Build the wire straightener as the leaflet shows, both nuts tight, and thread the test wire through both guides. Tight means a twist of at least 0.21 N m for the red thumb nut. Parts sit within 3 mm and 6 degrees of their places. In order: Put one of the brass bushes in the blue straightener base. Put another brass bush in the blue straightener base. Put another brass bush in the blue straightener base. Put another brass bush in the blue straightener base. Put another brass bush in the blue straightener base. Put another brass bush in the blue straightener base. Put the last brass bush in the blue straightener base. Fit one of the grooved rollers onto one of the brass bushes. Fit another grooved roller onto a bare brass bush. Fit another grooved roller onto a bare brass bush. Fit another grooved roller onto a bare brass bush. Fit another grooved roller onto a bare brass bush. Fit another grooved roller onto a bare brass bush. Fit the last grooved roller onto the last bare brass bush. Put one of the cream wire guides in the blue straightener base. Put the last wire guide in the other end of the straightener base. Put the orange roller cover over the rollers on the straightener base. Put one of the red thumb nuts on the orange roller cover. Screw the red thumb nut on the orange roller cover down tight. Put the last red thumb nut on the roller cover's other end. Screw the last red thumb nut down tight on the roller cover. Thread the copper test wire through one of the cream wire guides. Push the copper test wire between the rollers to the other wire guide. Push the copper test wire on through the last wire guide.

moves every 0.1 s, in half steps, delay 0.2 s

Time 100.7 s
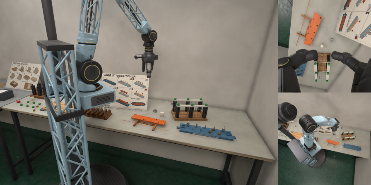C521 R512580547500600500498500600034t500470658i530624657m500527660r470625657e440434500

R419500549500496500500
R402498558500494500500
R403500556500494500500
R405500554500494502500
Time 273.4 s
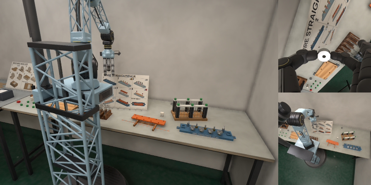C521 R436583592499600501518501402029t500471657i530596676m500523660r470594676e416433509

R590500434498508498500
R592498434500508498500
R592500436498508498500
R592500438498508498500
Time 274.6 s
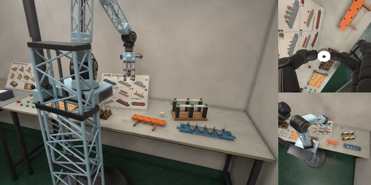C521 R477583562500600500507500400029t500471657i530596676m500523660r470594676e423433500

R595500444500508500500
R597500444500508500500
R597500446498508498500
R597500446498508498500e522514569
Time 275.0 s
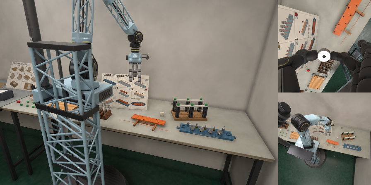C521 R493583553499600501502501400029t500471657i530596676m500523660r470594676e425433507

R597500446498508498500
R597500446500506498500
R597500448500506498500
R599500450498508498500
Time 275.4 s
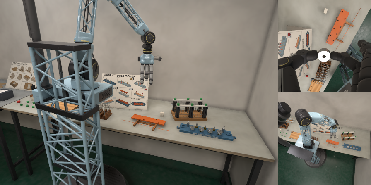C521 R514583541500600500496500400029t500471657i530596676m500523660r470594676e432437522

R599502452498508498500
R597502452500508498500
R597504450500508498500
R597510450500506498500
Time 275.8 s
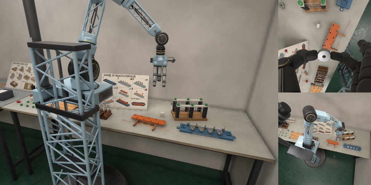C521 R536583530500600500491500400029t500471657i530596676m500523660r470594676e447443533

R597516452500506498500
R597520452500508498500
R593528452500508498500
R591538456500506498500
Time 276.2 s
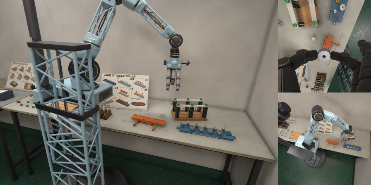C521 R557586519500600500486500401029t500471657i530596676m500523660r470594676e466453538

R585548456500506498500
R582556459500506498500
R574568463500508498500
R566578468500508498500
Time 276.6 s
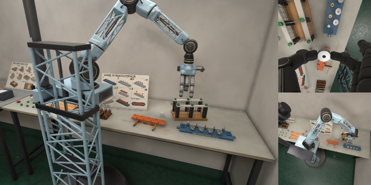C521 R577595510499600500481500402029t500471657i530596676m500523660r470594676e487466539

R556586474500506498500
R547594479502506496500
R535600484502506496500
R523602486500506498500
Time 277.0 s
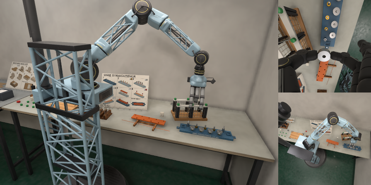C521 R591613503499600500476499403029t500471657i530596676m500523660r470594676e504481537

R516602493
R508598497500502496500
R504578500
R500554502
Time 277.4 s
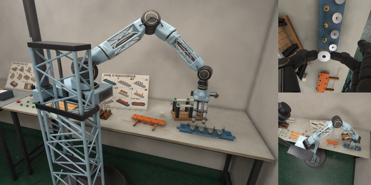C521 R596636500499600500473500404029t500471657i530596676m500523660r470594676e515495536

R498526502
hold
R498498502
hold
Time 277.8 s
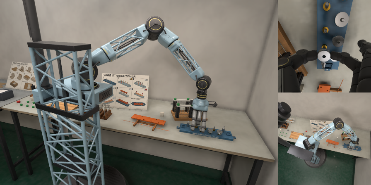C521 R596646500500600500472500404029t500471657i530596676m500523660r470594676e518499535

hold
hold
R500508500
R502518498
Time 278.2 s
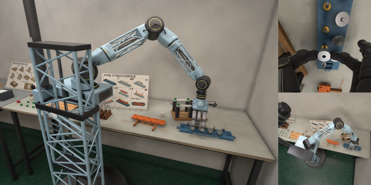C521 R596646500501600500472500404029t500471657i530596676m500523660r470594676e518499535

R502524498
R500524498e510522505
R500528500e510524505
R500530500
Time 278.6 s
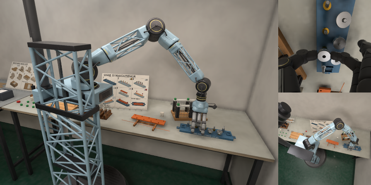C521 R597650500500600500472500404028t500472657i530596676m500523660r470594676e519501535

R498518500
R500504500
hold
hold
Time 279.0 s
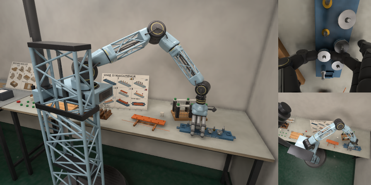C521 R597654500501600500472500404028t500472657i530596676m500523659r470594676e521505536

Rt500503500i500499500m500494498
R500500500t500501500m500498499
R500498500t500499500i500501500m500500501
Ri500501500m500501500
R500498500t500499500
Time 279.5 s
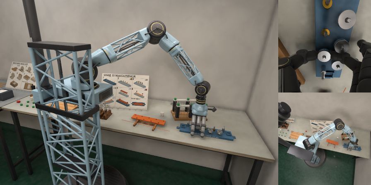C521 R597654500501600500472500404030t500471657i530595676m500524660r470594676e521505536

R500492500t500499500
R498470500t500497500m500503500
R496446500t500492500i500509495m500508500r500510495
R492422505500500502500t500493501i500517491m500509500r500517491
R487406509t500496500i500520488r500517491
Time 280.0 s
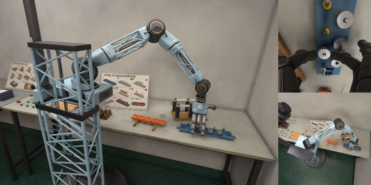C521 R596648500501600500472500404037t500467657i530598675m500528660r470596675e519501536

R477396514i500516489r500516490
R465398520i500511491r500514490
R452406527i500508493r500510492
R442414534r500506495
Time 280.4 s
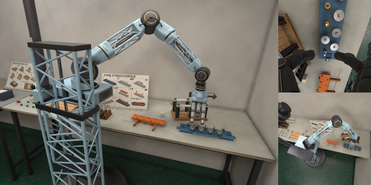C521 R591627503501600500472500404048t500464657i530619661m500534660r470618663e508486538

R432422540
R425432545
R419444549i500501499r500501499
R415452550
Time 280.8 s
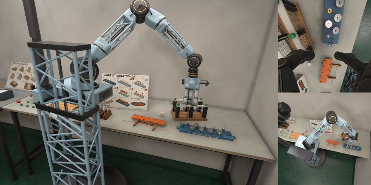C521 R577610511501600500472501404048t500463657i530624657m500535660r470624658e490470542

R411460554
R407468554
R405474556r500502498
R407478554
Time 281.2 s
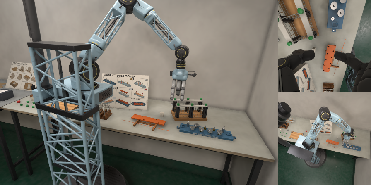C521 R561601521501600500472501404048t500463657i530625657m500535660r470623658e476461544

R405484556
R405490556
R406492558
R403494556
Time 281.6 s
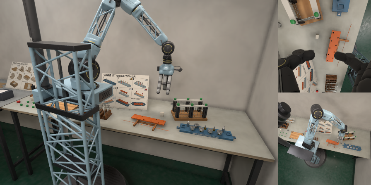C521 R537597534501600500472500404048t500463657i530625657m500535660r470623659e453449543

R403498556
R405500556
R409500556e446474463
R409500554e455474453
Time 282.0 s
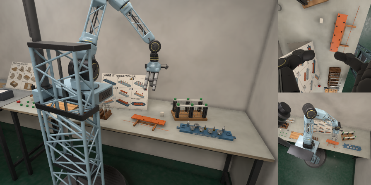C521 R516596546500600500472500404048t500463657i530625657m500535660r470623659e436443540

R409498552e457478459
R409500554e456484469
R407500554500498500500e456488473
R405500554502494500500e458488473
